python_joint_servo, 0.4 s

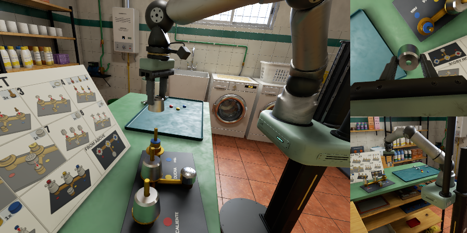R joints -44 46 -49 80 35 70 25, 614 152 1053, 0 0 -100, 54 84 0, 47. Torso joints 572. Base. Camera 578 654 1210, -5 -92 -39, -100 2 8
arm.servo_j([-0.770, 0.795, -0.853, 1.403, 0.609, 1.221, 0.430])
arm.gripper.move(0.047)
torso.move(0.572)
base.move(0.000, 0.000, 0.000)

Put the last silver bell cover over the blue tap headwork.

arm.servo_j([-0.860, 0.869, -0.831, 1.363, 0.654, 1.197, 0.540])
arm.gripper.move(0.037)
